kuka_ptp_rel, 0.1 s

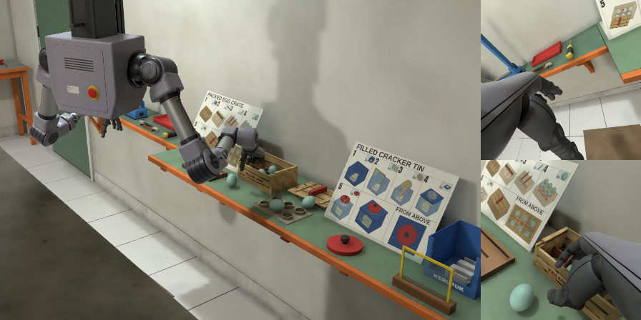R joints -15 34 116 35 -52 24, 436 -349 100, 9 32 -94, 99 -9 7, 24, tips 15 20 124, 23 73 126, 5 43 74, -11 40 66, -27 37 60. L joints 1 25 108 21 -70 8, 487 386 113, 0 0 -100, -100 0 0, 96, tips 15 12 123, 26 -105 124, 5 -106 125, -16 -106 122, -40 -102 103. Torso joints 527. Base. Camera -1447 -1293 956, 83 43 -37, 46 -89 0

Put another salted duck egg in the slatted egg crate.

R: PTP_REL {A1 -1.78, A2 0.79, A3 0.49, A4 1.20, A5 1.93, A6 2.02}
R: GRIP(23.2)
